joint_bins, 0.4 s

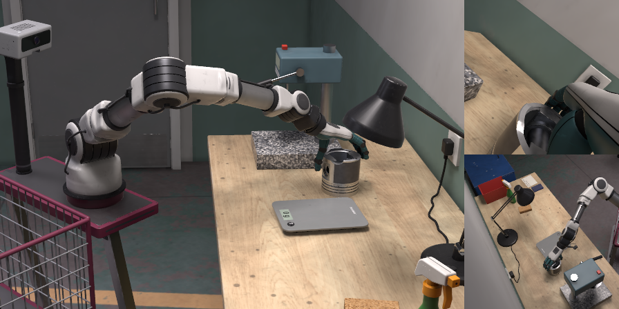R joints 104 54 73 103 91 -25 -138, 706 -629 85, 18 -10 -98, 84 -50 21, 96, tips 15 -19 119, 21 112 120, 4 113 122, -13 113 118. Camera -971 -1700 894, 70 61 -37, 66 -75 1

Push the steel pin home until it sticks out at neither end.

127 129 124 130 120 131 135 255 128 127 127 128 127 129 128 128 128 128 128 128
